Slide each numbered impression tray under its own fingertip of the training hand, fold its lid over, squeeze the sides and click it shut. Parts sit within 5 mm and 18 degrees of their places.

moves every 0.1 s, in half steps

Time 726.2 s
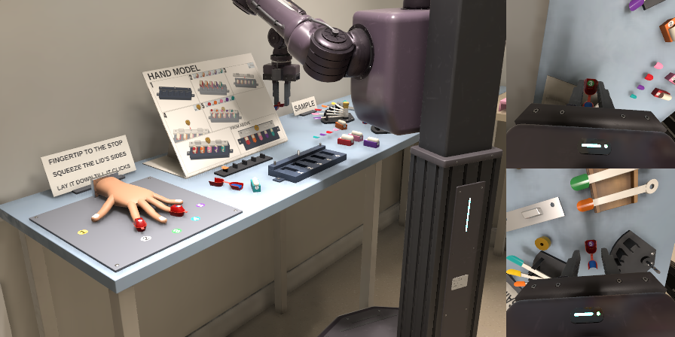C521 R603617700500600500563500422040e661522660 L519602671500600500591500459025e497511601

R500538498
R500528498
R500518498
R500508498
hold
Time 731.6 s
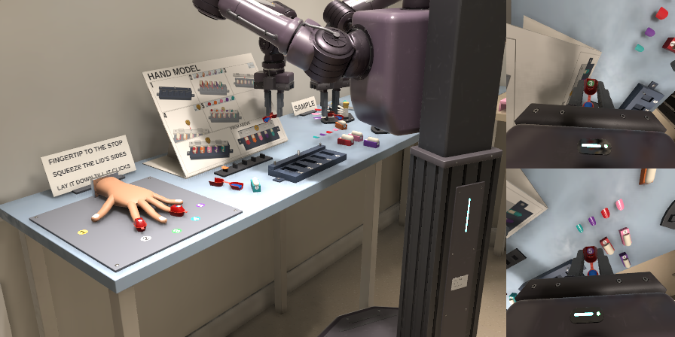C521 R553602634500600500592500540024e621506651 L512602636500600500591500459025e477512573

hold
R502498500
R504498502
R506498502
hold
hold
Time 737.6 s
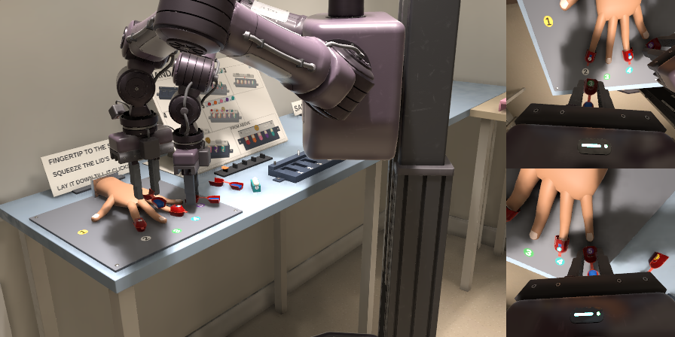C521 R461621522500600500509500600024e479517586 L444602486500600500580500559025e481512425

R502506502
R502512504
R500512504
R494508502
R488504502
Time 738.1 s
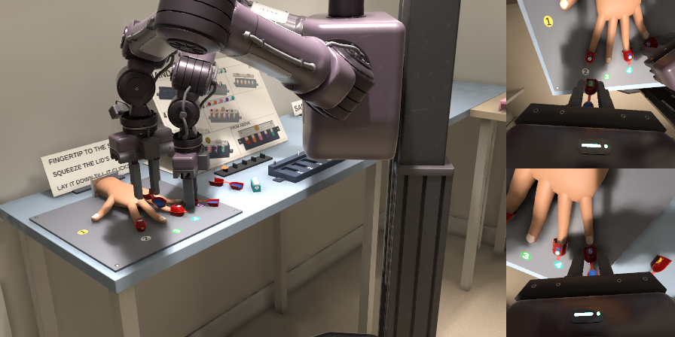C521 R460623522500600500509500600025e478518586 L444602486500600500580500559025e481512425

R484504505
R480502505
R482502505
R484500503
R488500502
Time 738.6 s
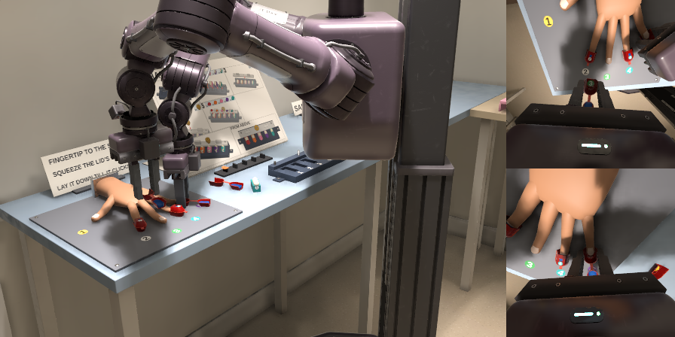C521 R455623523500600500509500600025e478519585 L444602486500600500580500559025e481512425

R490500502
R492500504e502494492
R496500504e502496492
Re500500496
R500498502
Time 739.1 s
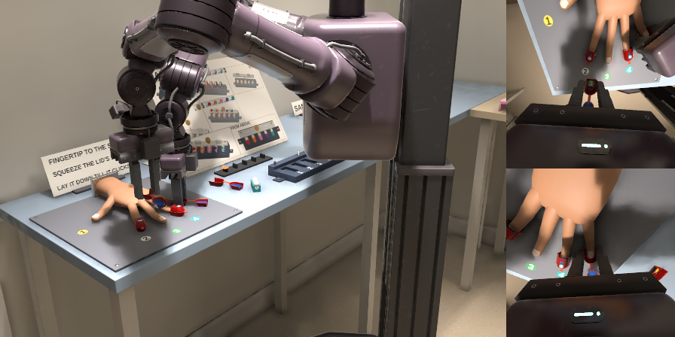C521 R454624523501600500509500600024e478518585 L444602486500600500580500560025e481512425

R502498502500500502510
hold
hold
hold
hold
hold
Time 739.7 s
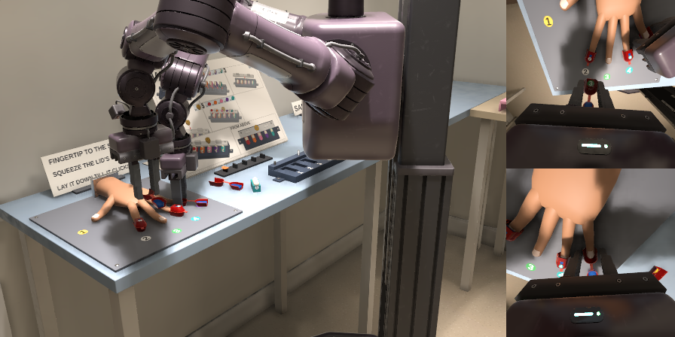C521 R454623523500600500509500600034e478518585 L444602486500600500580500559025e481512425

R506496502
R522496499
R540494497
R550494496
R554494498
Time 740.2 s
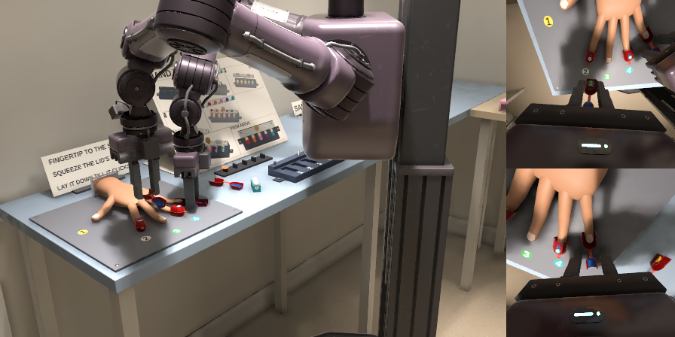C521 R462622522500600500509500600034e479517586 L444602486500600500580500559025e481512425

R546494498
R534496499
R520498499
hold
hold
hold
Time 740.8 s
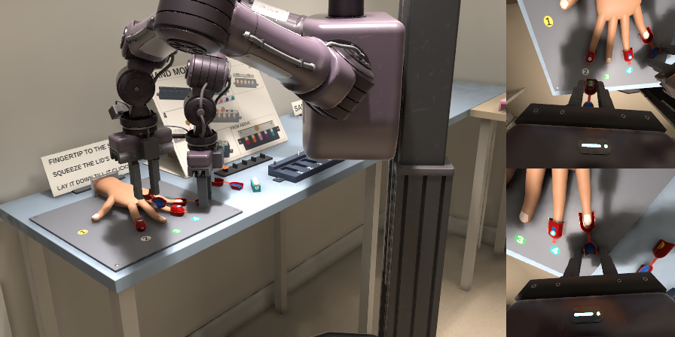C521 R468622522500600500509500600034e479516587 L444602486500600500580500559025e481512425

R502498502500500500497
R502498502500500500496
hold
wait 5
R502500500500500500497
hold
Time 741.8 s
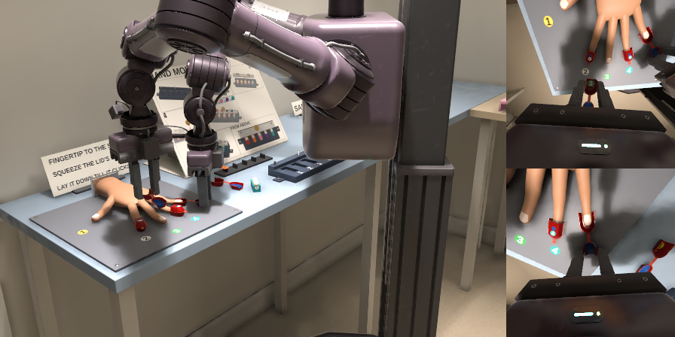C521 R468622522500600500509500600027e479516587 L444602486500600500580500559025e481512425

R502500502500500500497
hold
R502498502500500500497
hold
R502498502500500500497
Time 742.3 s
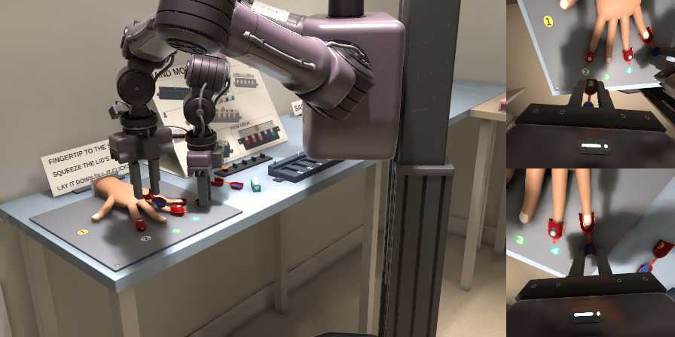C521 R468622522500600500509500600022e479516586 L444602486500600500580500559025e481512425

hold
R502496502
R502490500
R500484500
R496478502
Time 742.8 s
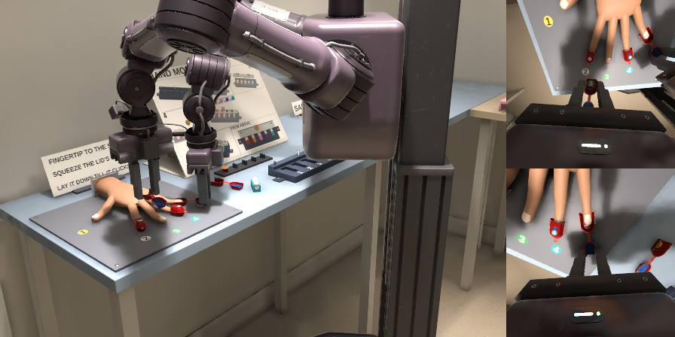C521 R468620522501600500509500600020e479516587 L444602486500600500580500559025e481512425

R490474502
R484474503
R480478505
R474484505
R470490505
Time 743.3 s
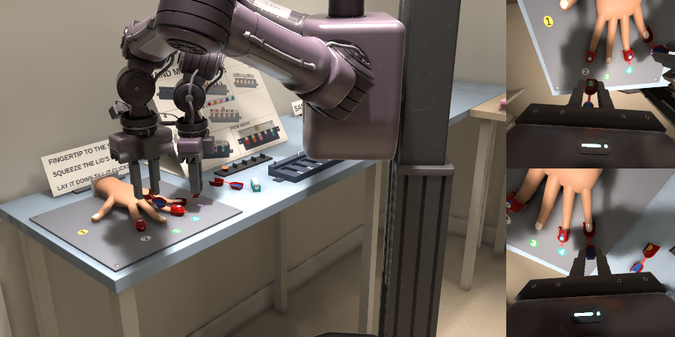C521 R463614522501600500509500600020e481513588 L444602486500600500580500559025e481512425

R468496505
R470502505
R472510505
R476514505
R482518505
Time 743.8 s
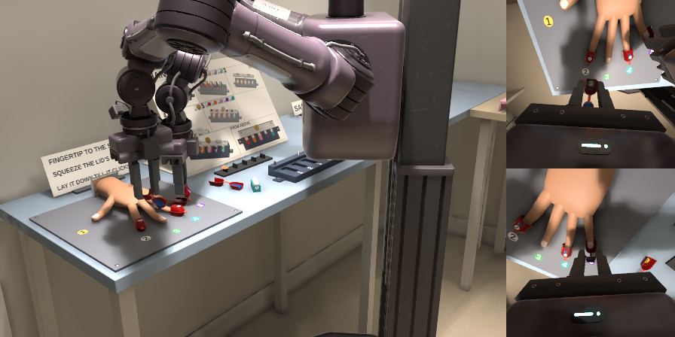C521 R454616523501600500509500600020e480514586 L444602486500600500580500559025e481512425

R488518502
R492516502
R496514502
R498510502
R500508500
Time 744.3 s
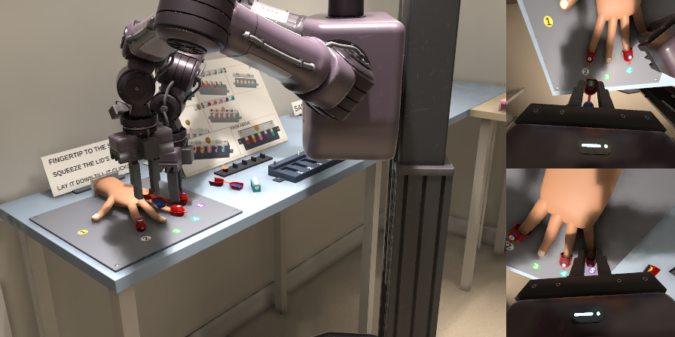C521 R452620524501600500509500600020e478517585 L444602486500600500580500559025e481512425

R502506500
R504504502
R504504502
hold
hold
R504504502500500500510
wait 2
